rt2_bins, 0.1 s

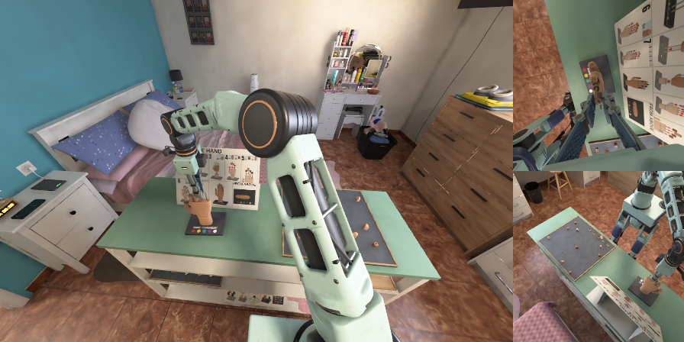R 453 400 1049, 0 0 -100, 100 7 0, 17. Base. Camera 5 142 1543, 76 6 -65, 8 -100 0

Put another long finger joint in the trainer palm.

0 128 128 123 128 128 128 234 128 128 128
